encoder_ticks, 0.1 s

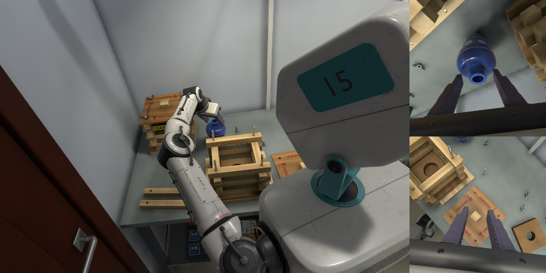R joints 124 60 -80 125 -70 96 -131, 378 -207 270, 36 13 -92, 34 -94 0, 40. L joints 108 10 -120 47 132 -55 159, 702 37 144, 35 -39 -85, 75 67 0, 66. Torso joints 272. Base. Camera -154 321 846, 73 -19 -66, -37 -92 -14
3456,2736,1134,3474,1251,3140,559,40,3280,2157,685,2580,3554,1426,3852,66,272,0,0,2048

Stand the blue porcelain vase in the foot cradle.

3456,2736,1134,3474,1251,3140,559,40,3280,2157,685,2579,3554,1426,3852,60,272,0,0,2048
